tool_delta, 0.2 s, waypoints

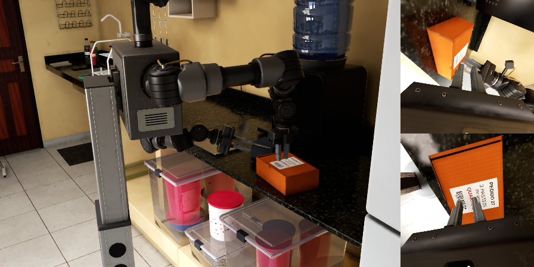R 303 639 1519, 1 100 10, 92 -4 38, 22. L 176 606 1563, 95 29 -6, 30 -95 13, 17. Camera 749, -1 33 94, 100 3 0

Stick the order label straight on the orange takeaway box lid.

R486497468504500500533 L517531480500500500534
